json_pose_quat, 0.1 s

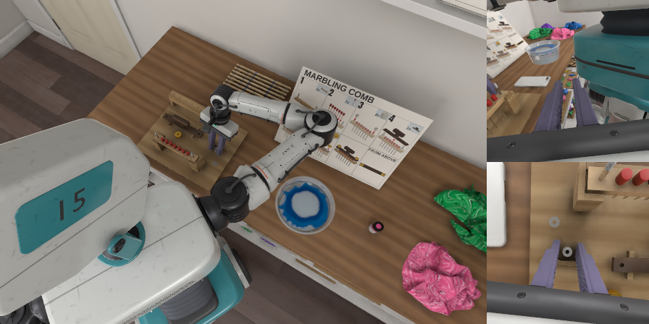R 328 -318 24, -10 24 -97, 92 39 0, 28. L 256 -22 151, -70 -67 -25, -69 72 1, 17. Base. Camera -125 -171 993, 34 -20 -92, -51 -86 0
{"right": {"position": [0.328, -0.318, 0.024], "rotation": [0.107, -0.546, -0.828, -0.072], "gripper": 0.028}, "left": {"position": [0.256, -0.022, 0.151], "rotation": [0.568, 0.297, -0.733, 0.226], "gripper": 0.017}, "base": [0.000, 0.000, 0.000]}

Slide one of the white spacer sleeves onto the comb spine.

{"right": {"position": [0.328, -0.318, 0.025], "gripper": 0.023}}
